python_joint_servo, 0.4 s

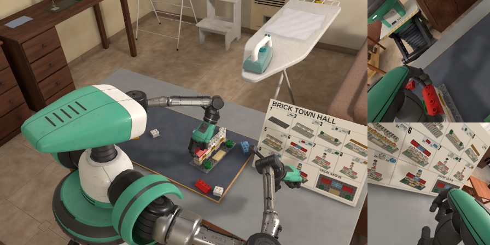R joints 72 65 -70 108 48 -68 59, 558 -290 101, 0 0 -100, 98 -21 0, 19, tips 17 23 106, 17 70 108, 6 43 74, -10 40 66, -21 39 60. L joints 87 18 -86 59 109 -110 -125, 488 93 82, 0 4 -100, 99 14 1, 60, tips 15 -8 124, 24 -83 125, 6 -83 124, -10 -43 56, -22 -41 51. Torso joints 241. Base. Camera -216 -744 1148, 46 61 -64, 75 -65 -8
right.servo_j([1.252, 1.138, -1.225, 1.882, 0.830, -1.194, 1.038])
right.gripper.move(0.019)
right.move_thumb(0.017, 0.023, 0.106)
right.move_index(0.017, 0.070, 0.108)
right.move_middle(0.006, 0.043, 0.074)
right.move_ring(-0.010, 0.040, 0.066)
right.move_little(-0.021, 0.039, 0.060)
left.servo_j([1.517, 0.309, -1.504, 1.037, 1.900, -1.919, -2.190])
left.gripper.move(0.060)
left.move_thumb(0.015, -0.008, 0.124)
left.move_index(0.024, -0.083, 0.125)
left.move_middle(0.006, -0.083, 0.124)
left.move_ring(-0.010, -0.043, 0.056)
left.move_little(-0.022, -0.041, 0.051)
torso.move(0.241)
base.move(0.000, 0.000, 0.000)

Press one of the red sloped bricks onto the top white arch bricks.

right.servo_j([1.251, 1.136, -1.226, 1.879, 0.829, -1.192, 1.038])
right.move_thumb(0.018, 0.023, 0.107)
right.move_index(0.017, 0.071, 0.108)
right.move_middle(0.006, 0.043, 0.075)
right.move_ring(-0.010, 0.040, 0.067)
left.servo_j([1.515, 0.308, -1.506, 1.032, 1.900, -1.918, -2.195])
left.gripper.move(0.067)
left.move_thumb(0.015, -0.004, 0.124)
left.move_index(0.024, -0.088, 0.125)
left.move_middle(0.006, -0.087, 0.124)
left.move_ring(-0.010, -0.042, 0.056)
left.move_little(-0.021, -0.041, 0.052)
